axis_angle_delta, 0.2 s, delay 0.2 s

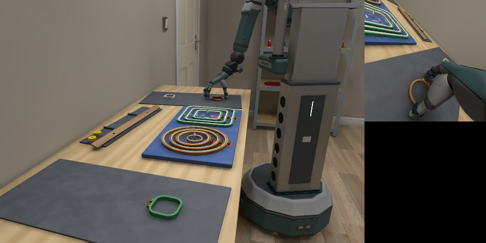R -46 483 21, -11 0 -99, -3 100 0, 89, tips 15 -5 125, 21 98 126, 4 98 125. Base. Camera -1463 807 400, 94 -9 -34, -10 -100 0

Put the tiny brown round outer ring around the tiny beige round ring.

position: -0.1 0.0 -0.1; rotation: 0.35 0.48 0.80 0.1; gripper: 7.4; thumb: 0.0 0.7 0.0; index: 0.0 -0.9 0.0; middle: 0.0 -0.8 0.1
base: 0.0 0.0 0.0
